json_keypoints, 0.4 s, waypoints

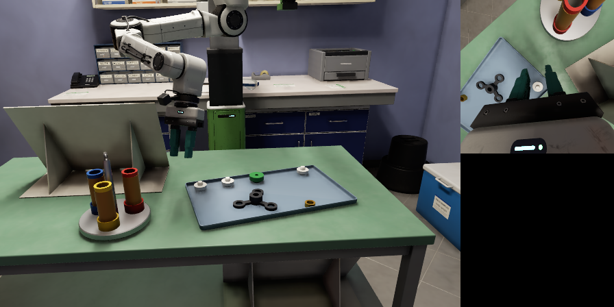R 796 -166 146, 32 -14 -94, -42 -91 0, 33. Base. Camera 1651 -84 470, -93 5 -36, 7 100 -2
{"arm": {"points": [757.9, -149.0, 258.0, 807.1, -142.2, 145.6, 784.9, -190.5, 145.5]}, "base": [0.0, 0.0, 0.000]}

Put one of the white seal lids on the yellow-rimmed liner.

{"arm": {"points": [687.8, -23.7, 181.9, 735.8, -13.7, 69.2, 716.8, -63.4, 69.2]}}
